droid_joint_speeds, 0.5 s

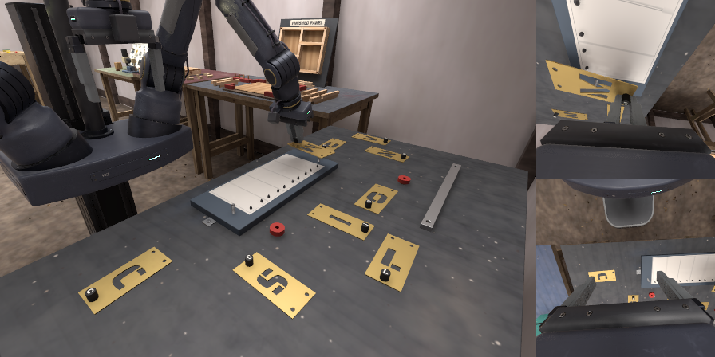R joints -38 17 -3 99 -16 76 40, 372 -58 279, 0 0 -100, 0 100 0, 110. L joints -20 40 -39 101 -32 43 107, 463 369 87, -2 42 -91, -100 -6 -1, 14. Torso joints 542. Base. Camera 880 -293 372, -55 68 -48, 78 63 0

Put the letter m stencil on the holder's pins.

[0.00, 0.00, 0.00, 0.00, 0.00, 0.00, 0.00, 0.00, -0.07, 0.13, -0.03, 0.14, 0.08, -0.10, 0.30, 1.00, 0.000, 0.000, 0.000, 0.000]
